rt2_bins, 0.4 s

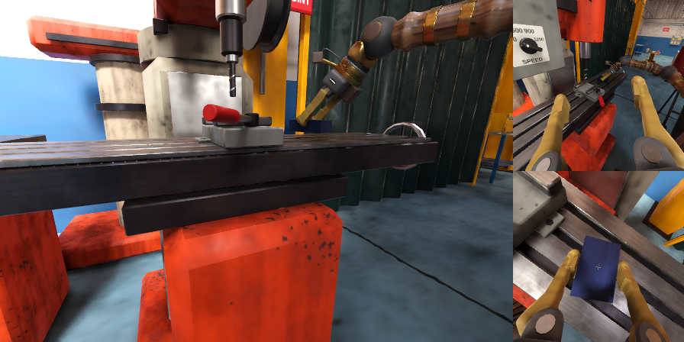R 645 -401 1013, 61 27 -75, 40 -92 -1, 59. L 361 112 1260, 57 -82 -7, -77 -56 32, 100. Camera 174 -39 1016, 89 -40 -24, -41 -91 1

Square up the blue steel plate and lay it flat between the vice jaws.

0 117 138 127 128 128 182 129 128 128 128 128 128 128 0
